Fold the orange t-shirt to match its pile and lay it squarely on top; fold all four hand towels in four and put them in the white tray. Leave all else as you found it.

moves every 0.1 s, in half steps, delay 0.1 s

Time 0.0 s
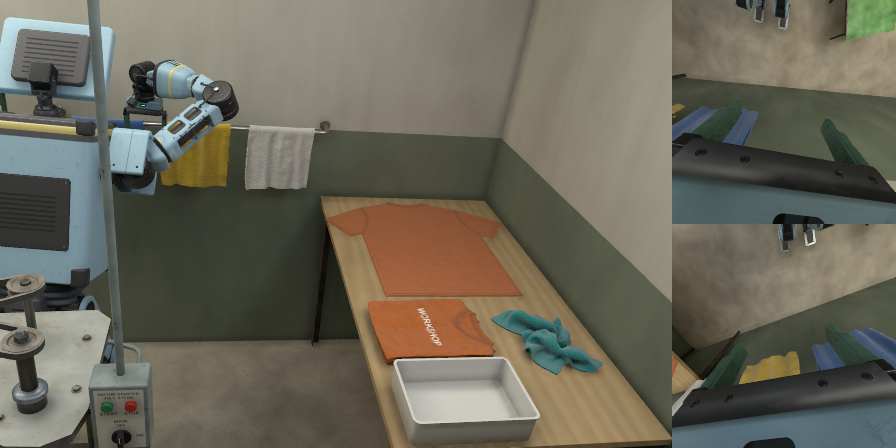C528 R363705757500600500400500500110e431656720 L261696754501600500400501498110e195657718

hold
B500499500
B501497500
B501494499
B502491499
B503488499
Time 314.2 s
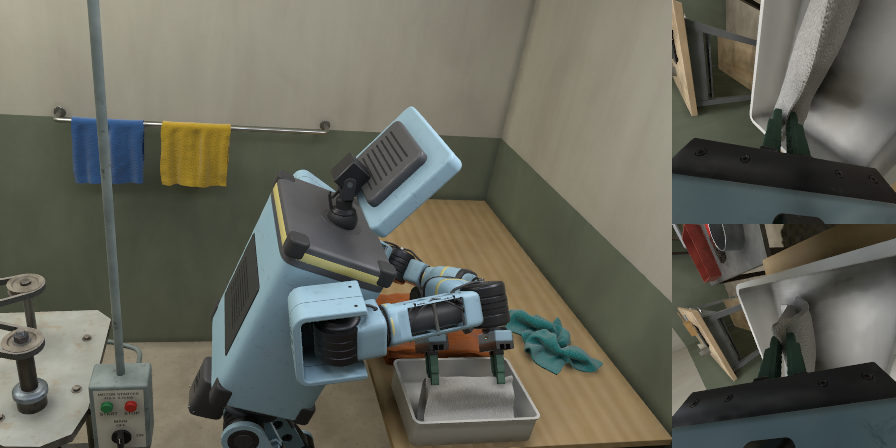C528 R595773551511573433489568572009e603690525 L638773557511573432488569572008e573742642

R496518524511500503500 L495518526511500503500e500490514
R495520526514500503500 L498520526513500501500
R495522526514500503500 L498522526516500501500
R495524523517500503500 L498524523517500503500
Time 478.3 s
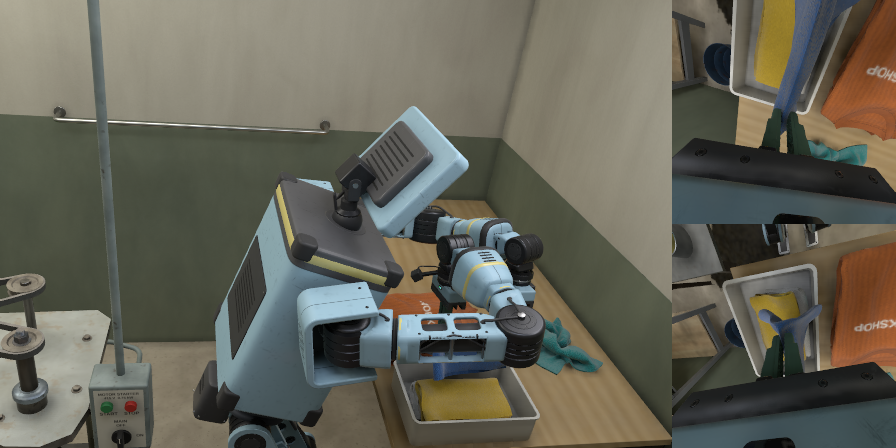C528 R596737559503599485481516597004e611684493 L639737568503599484482516597010e588703632

R500500442482502496500e493466476 L499500441482502496500
R503500442482502496500e491468478 L502500441482502496500
R503500442482502496500e490464479 L505500441482502496500
R506500442482502496500e490470479 L507502440483500497500
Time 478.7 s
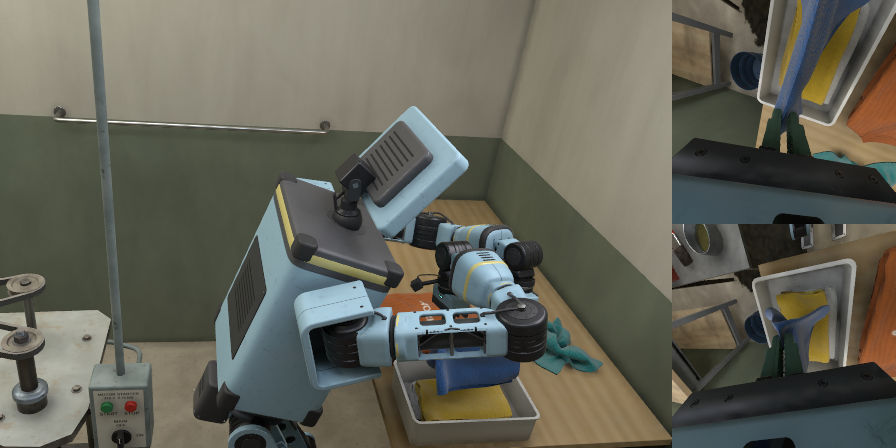C528 R596737547505596472482529594004e609676487 L639737555505596471483529594010e589705627

R509500442480500498500e490472479 L507502440482500496500
R510500440480500498500e487466479 L509498439482500496500
R512504439480500498500e487468479 L510504438480500498500
R513502438482500496500e484464482 L513502438482500496500
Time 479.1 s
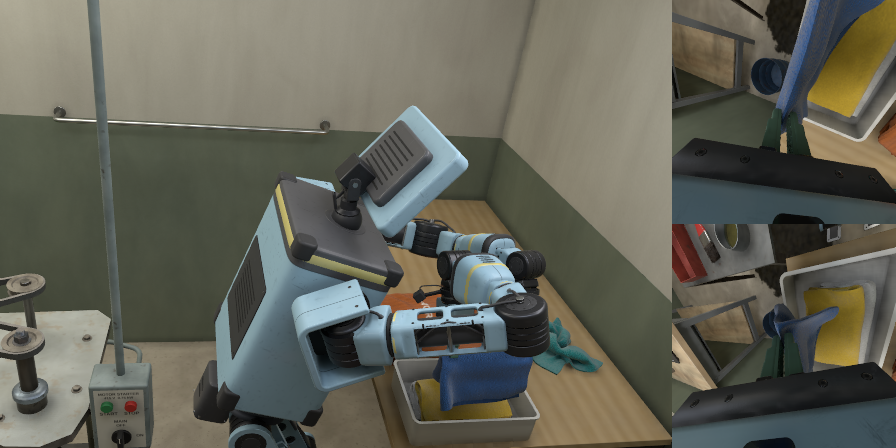C528 R598738534507591459483542589004e607670483 L641737541507591458484542589009e589708620

R512502439480500495500e488472480 L512504439482500496500
R512502442480500495500e487474488 L509502439480500495500
R510508443480500498500e487472490 L509506445480500495500
R509510448482500496500 L510508449482500496500
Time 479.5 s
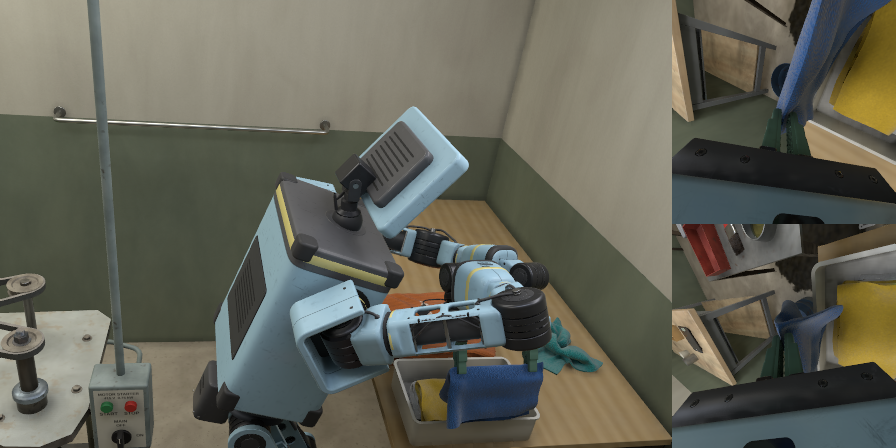C528 R601739521509584446485554582004e604664479 L643739529509584446485554583009e588711613

R509510453484500496500 L509508450484500496500
R508518455487500499500 L508520455487500499500
R508526460490500499500 L508526460490500499500
R505534469493500499500 L505534466493500499500
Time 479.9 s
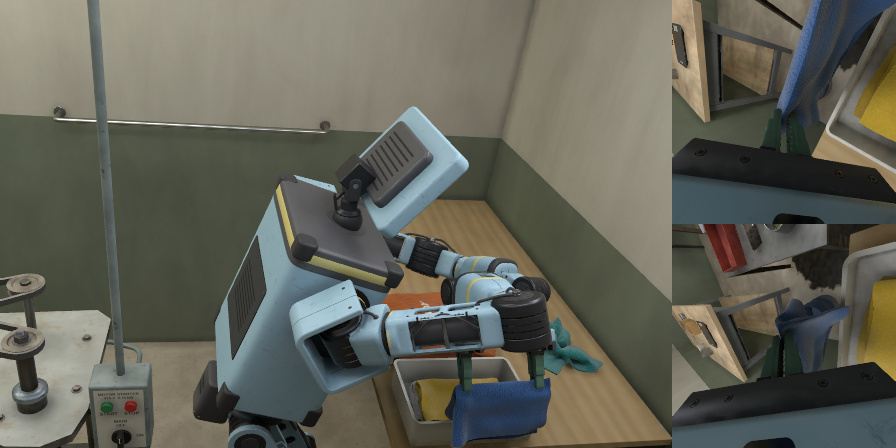C528 R602743511511578439486562577004e604666476 L645743519510578438486563577009e586714606

R503538486493500499500 L503538483493500499500
R500538503491500497500 L500538503491500497500
R498540520491500497500 L498540523490500499500
R494538533491500497500 L494540533490500499500
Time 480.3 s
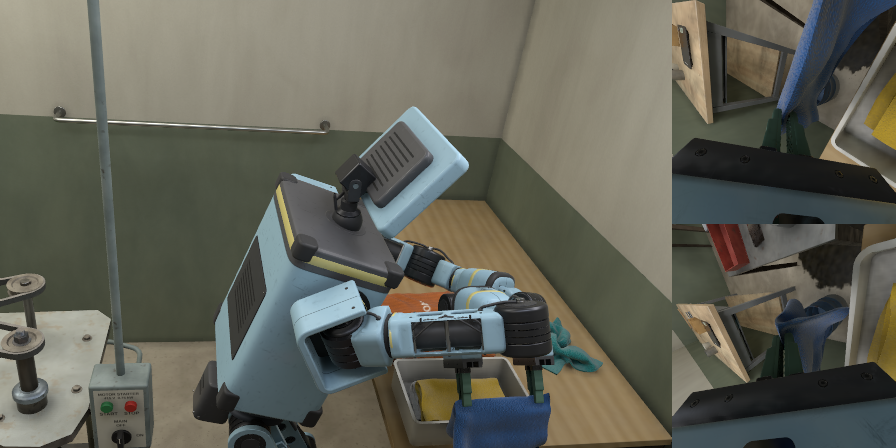C528 R603751510512574434487567573004e607671481 L645752518511574434487567573009e585722607

R492532537493500499500 L494530535493500499500
R492522540494498500500e510514559 L494520538494500500500e494526550
R492514543 L492514543494500500500
R491510547496500499500 L491512547
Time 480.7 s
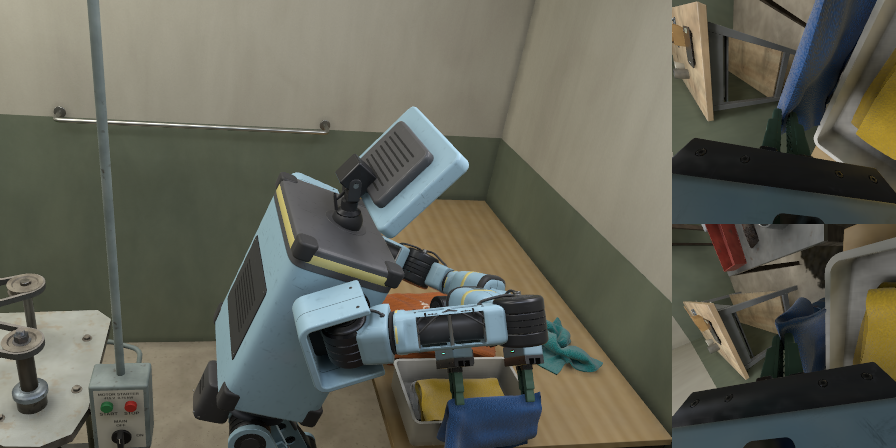C528 R601757519513572431486570570004e610675494 L644757527512571430487571570009e583729618

R490510548 L491510550497500500500
R490510548497500500500 L491508550497500500500
R491510547497500500500 L491512547497500500500
R492512545 L492514545
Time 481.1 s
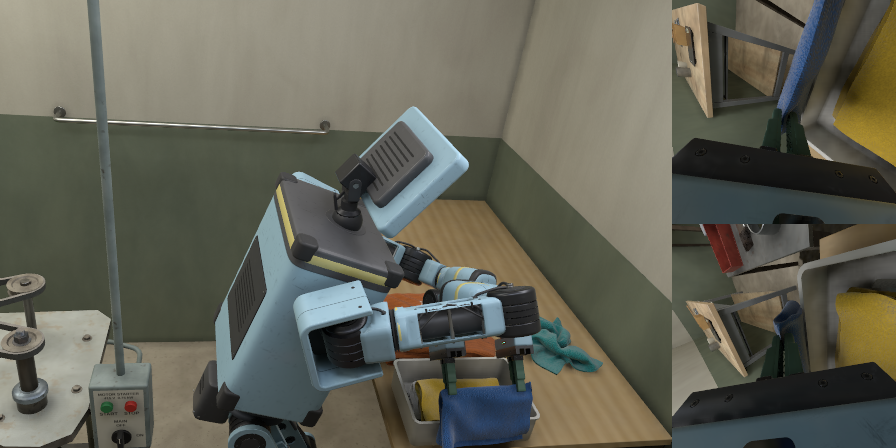C528 R599759529513570429487572568004e610679506 L642759537512570429488572568009e581733628

R491514544 L494514544
R492514543 L492514543
R492514540 L494516541
R492516540 L494516541
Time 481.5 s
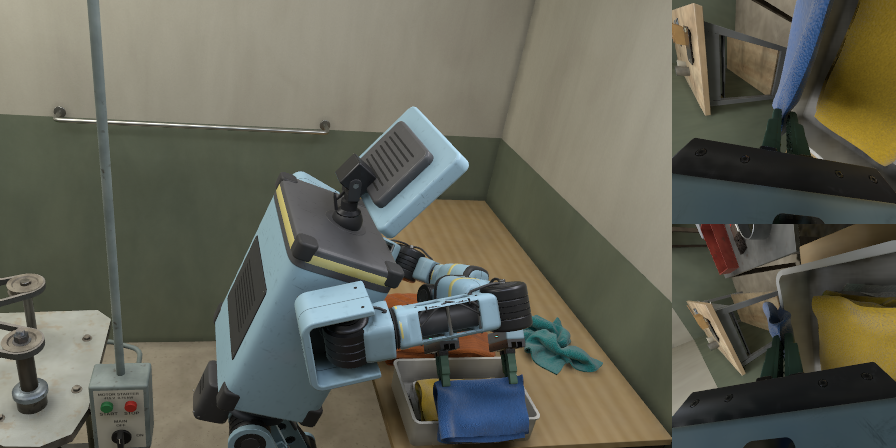C528 R597762539513570429487572568004e609683515 L640762547513569429488572568009e578737636

R492518537503500500500 L494516538501500501500
R494516535 L494516535504500501500
R493514530503500500500 L495516528e493498524
R495514526503500500500 L496514524503502500500
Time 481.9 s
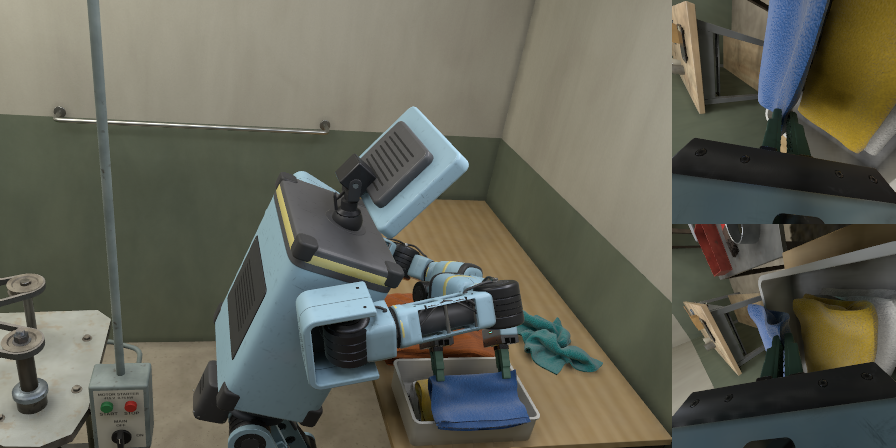C528 R596765546512571430487571569004e608687521 L639766554512571430487571570009e575738642

R496512518503500500500 L498510520503500500500
R496508513503500500500 L496510513
R499504507 L499506507
hold
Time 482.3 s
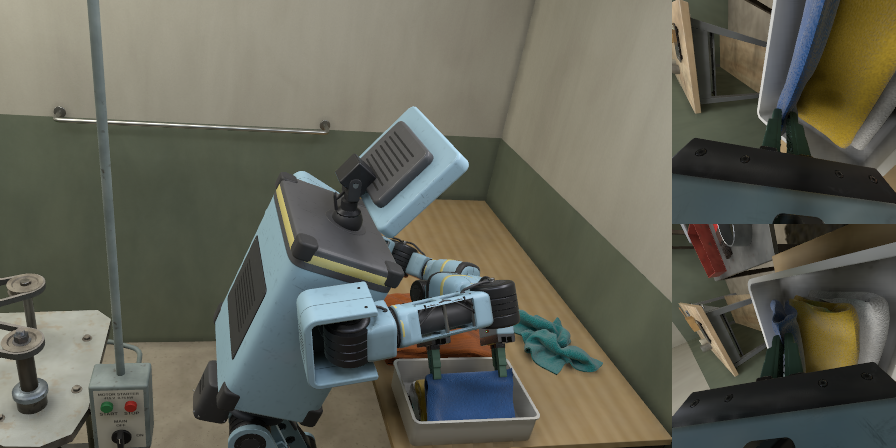C528 R595767549513572432487569571004e608689524 L638767557512572431487570570009e574738645

hold
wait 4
R499502504501500501500 L500502506503500500500
R497504511 L497504511504500501500
R497508517504500501500e496500510 L497508517507500501500
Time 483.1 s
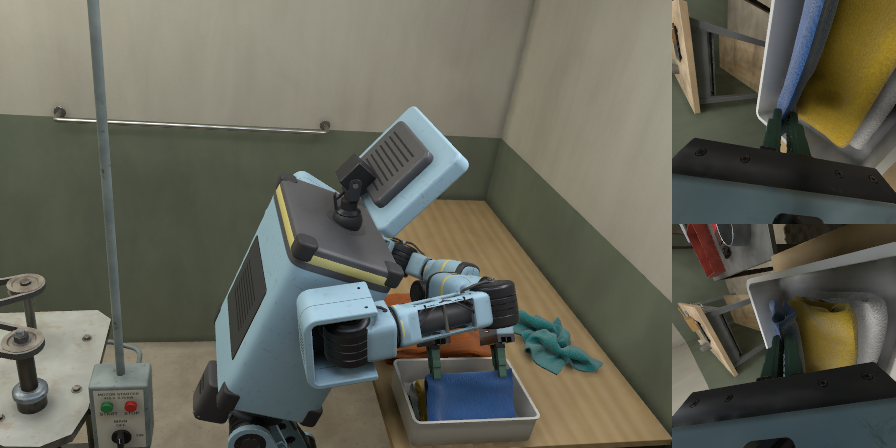C528 R595768550512573432487569571004e608689524 L638768558512572432487569571009e574738645

R495510520507500501500 L498512520507500501500
R495514523510500501500 L498514523508500500500
R495518526511500503500 L495518526510500501500
R493518527509500503500 L495518528510500501500
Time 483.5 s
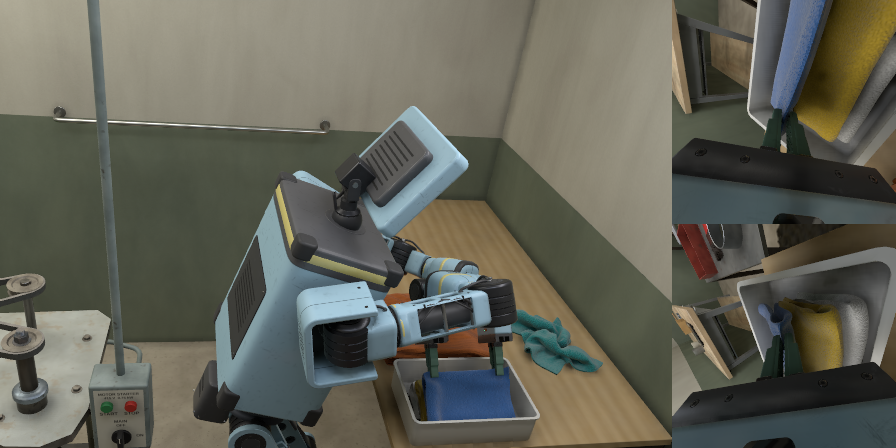C528 R594770555512576437486565575004e607690526 L637771562511576436487565575009e574738647

R493518527509500503500 L496518527509500503500
R495520528507500501500 L495522526507500501500
R495522526507500501500 L496524524507500501500
R496522518507500501500 L498522520507500501500
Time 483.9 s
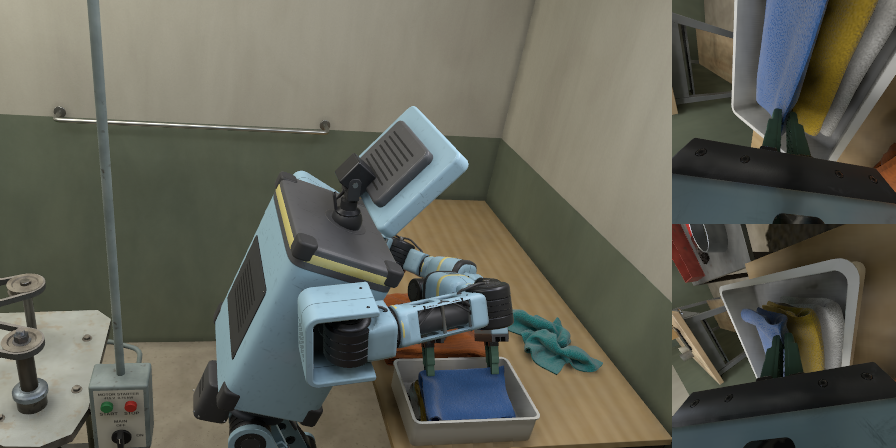C528 R593775560511580441485560578004e606694529 L636775568510580441486560579009e572738650

R496520510507500501500 L500518511507500501500
R499518504509500503500 L500518506507500501500
R499516501511500503500 L500516500510500501500
R499514501510500501500 L500512500510500501500
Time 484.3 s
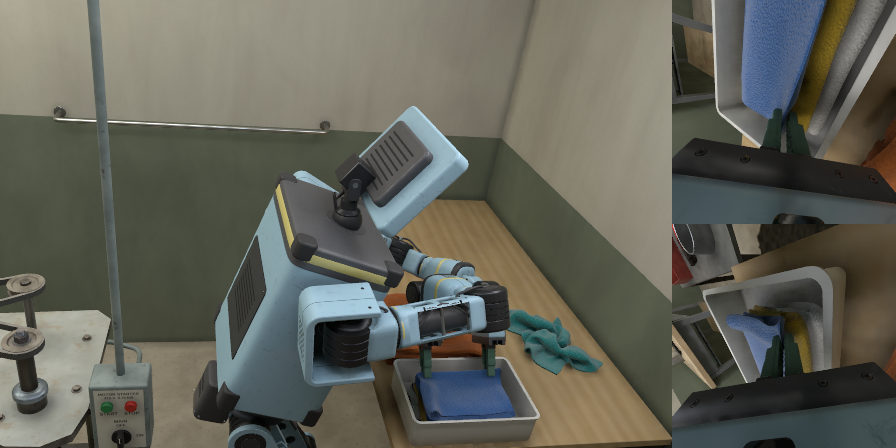C528 R593779562510583445484556582004e607696527 L636779571509583445485556582009e572738649

R499512501509500503500 L500510500510500501500
R500508500507502501500 L501508501507500501500
R499504499 L501506499504500501500
R499502499503500500500 L501504499503500500500
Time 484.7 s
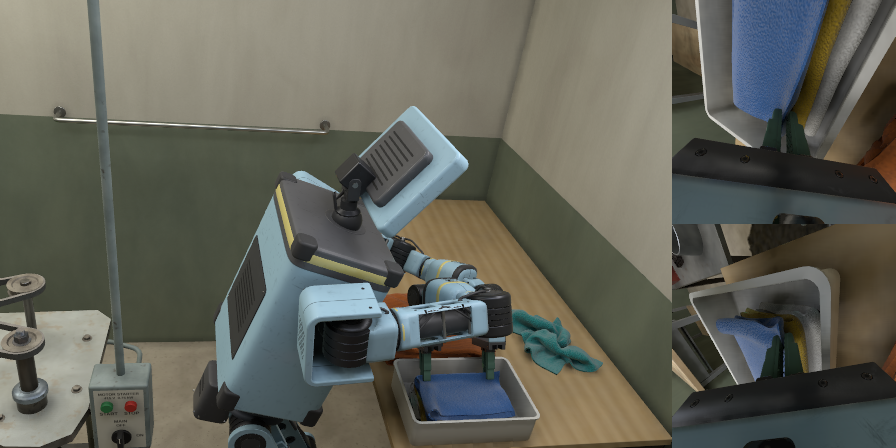C528 R593781563509586450485551585004e607697525 L636781570508586450485551585008e574737648

hold
R500500500501500501500
hold
R500502500501500501512 L500500500500500500508
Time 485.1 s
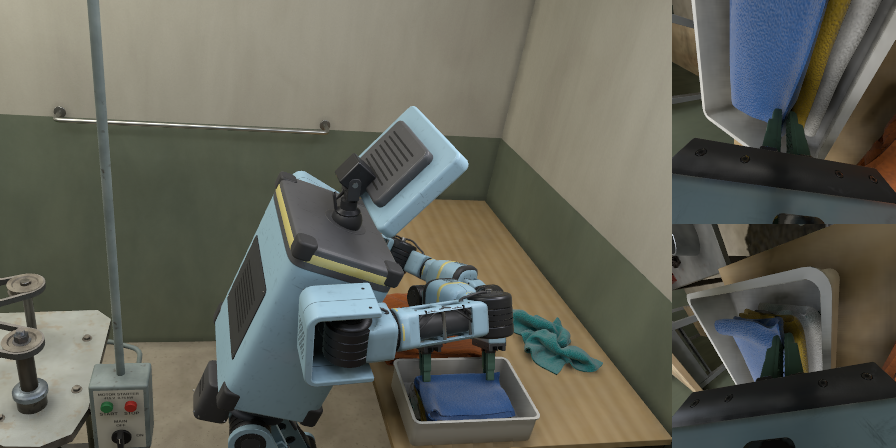C528 R593781562509587451484550585004e608697525 L636781570508586450485550585008e574737647

R500500500
R500498500500500500517 L500498500500500500511
R500496500 L500496500
R499494501 L500494503
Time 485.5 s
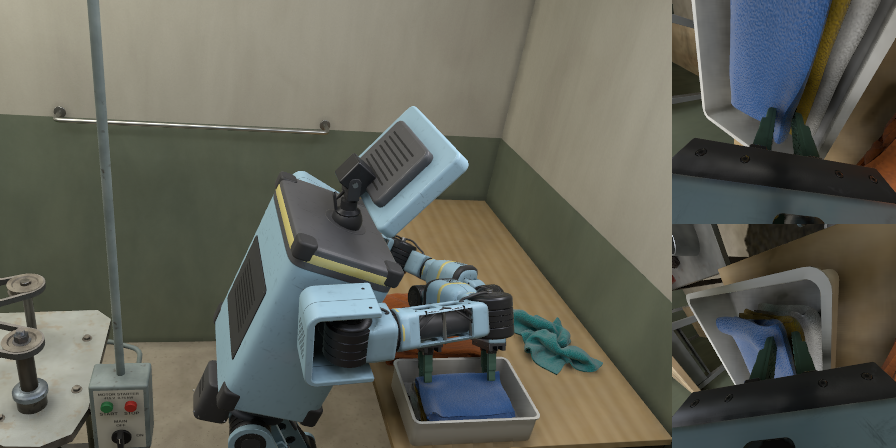C528 R593781563509587451484550585026e608697525 L636781570508586450485550585026e574737648

R499490504 L499490504
R500484506 L497484506
R499476513e496480510 L497476511
R496468518500500500504 L498468520501500501504
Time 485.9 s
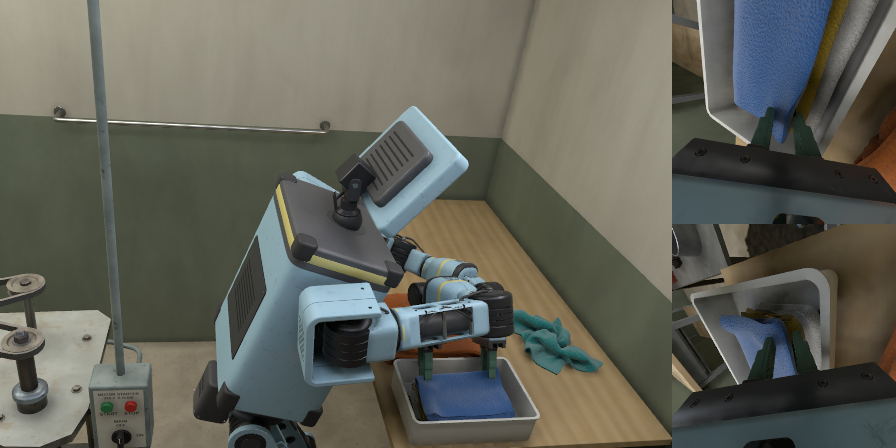C528 R593778563509587451484550585026e607694526 L636778571508586450485550585026e574736649

R496460521504500501500 L496460524507500501500
R496454521511500503507 L496454521513500501503
R499446513520500502500 L499446513520500502500
R500442506526500505500 L499442507526500505503
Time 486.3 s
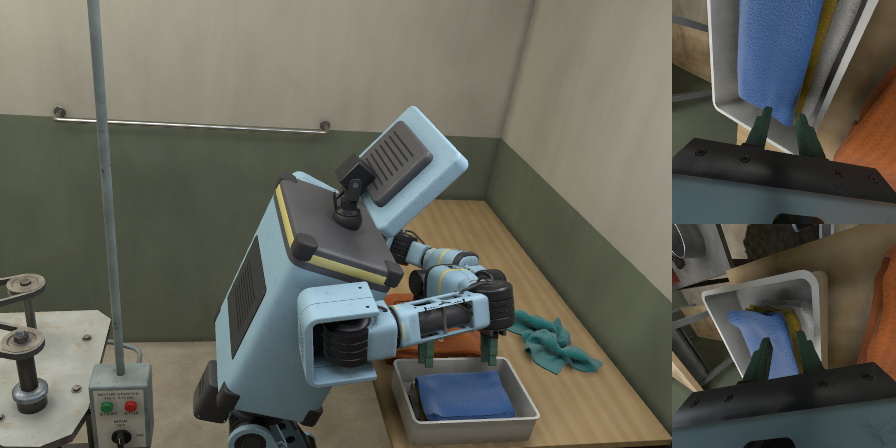C528 R592769568508590456484544588034e608688523 L635769576508590456484545588034e576729651

R500440497527500507500 L501440499528500505500e536436471
R503440491528500505506 L501442493528500505503
R503442486530500507500 L503444489530500507500
R504446482528500508504e506474414 L503448483530500507504
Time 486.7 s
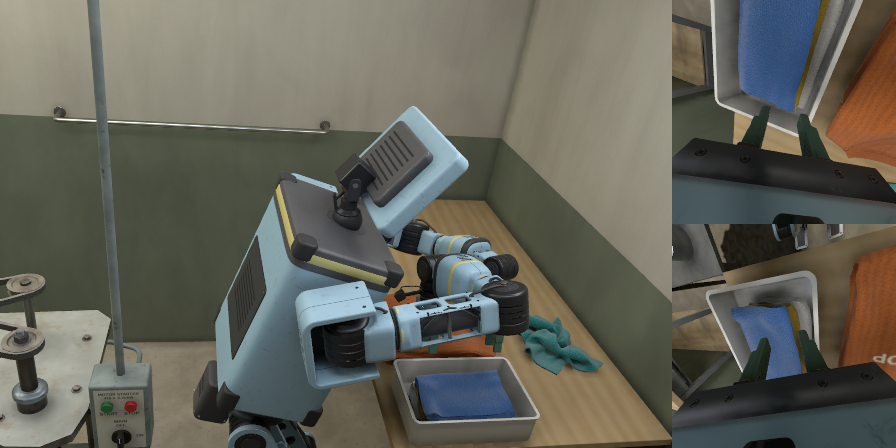C528 R592756567505597476482524595040e610681507 L635756575504597475483525595040e584716643

R504454479527500507500 L505454477530500504500
R504464479526502505500 L504462479527500504500
R503480486516502504500 L501478487517500503500
L501492496
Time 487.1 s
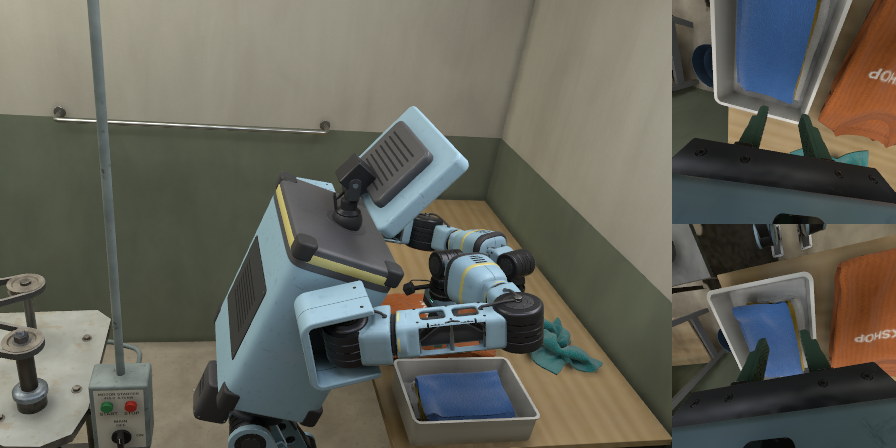C528 R593746563501600496482504598044e610679491 L636746571500600495483505598044e588707631

R500500503500500500500
hold
hold
R499500499 B501502500
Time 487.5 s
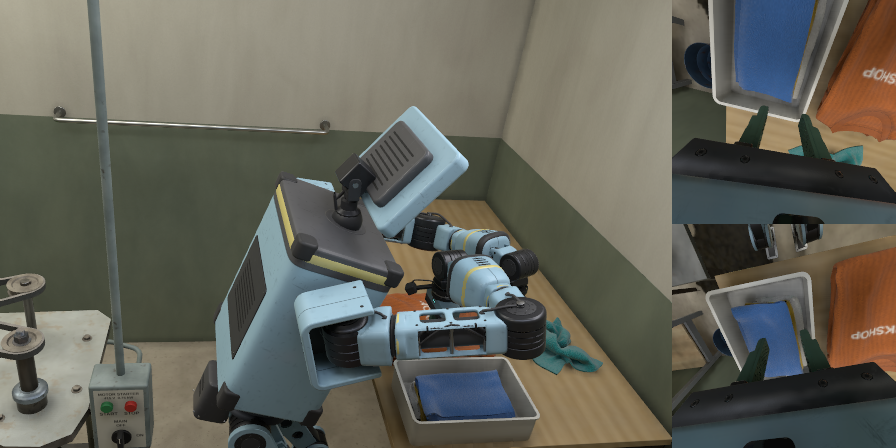C528 R593746563500600497482503598044e610679491 L636746571500600496483504598044e588706631

B502505500
B504509500
B505514500
B507518500
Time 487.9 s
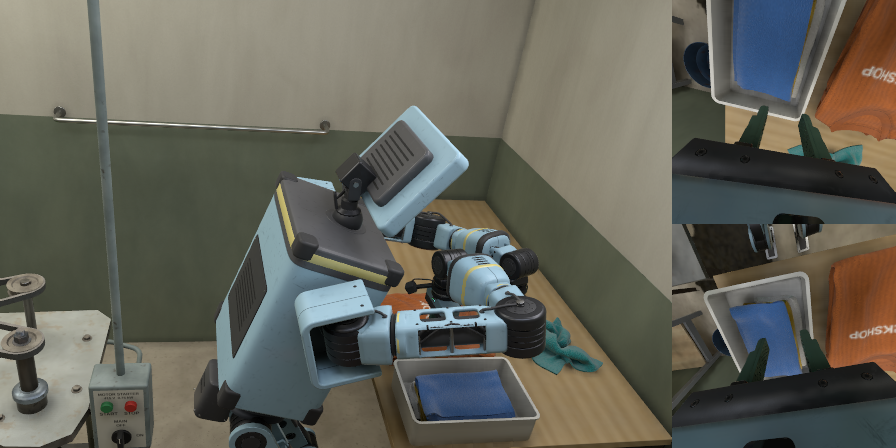C528 R593746566500600497482503598044e611679495 L637746574500600496483504598044e589706635

B509521500
B510524500
B511527500
B512530500
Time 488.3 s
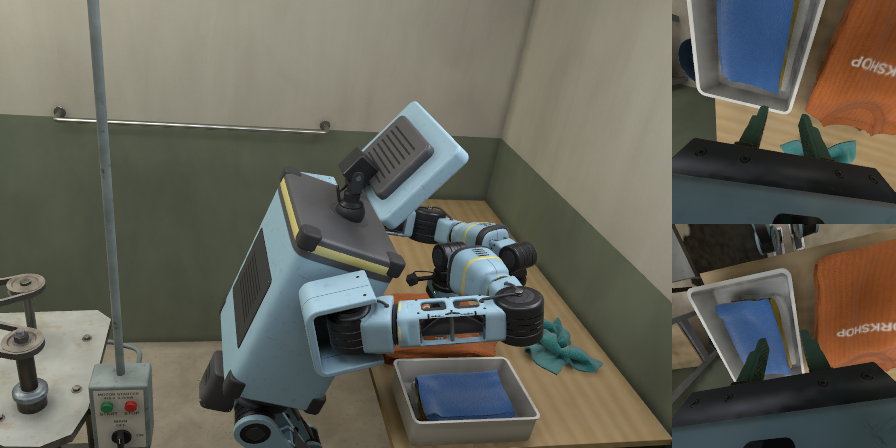C528 R596746576500600497482503598044e613679506 L639746584500600496483504598044e591707645

B513532500
B513534500
B514536500
B515537499
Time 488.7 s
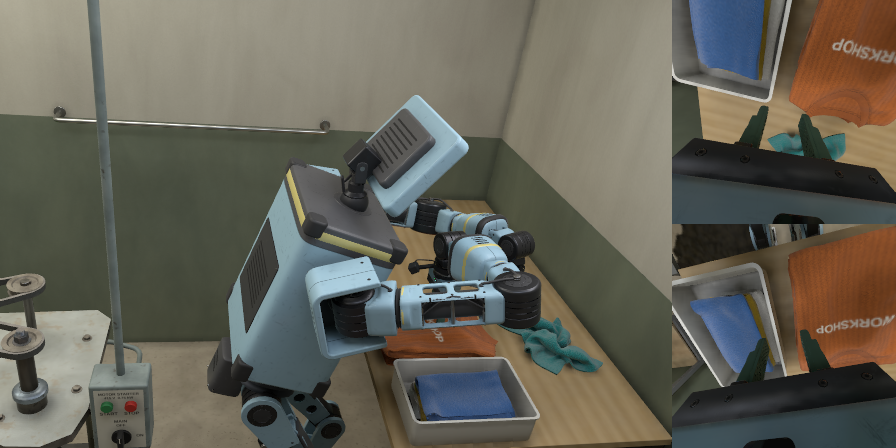C528 R598746591500600497482503598044e616679521 L642746599500600496483504598044e594707661

B516538499
B515538500
B515539500
B515538500
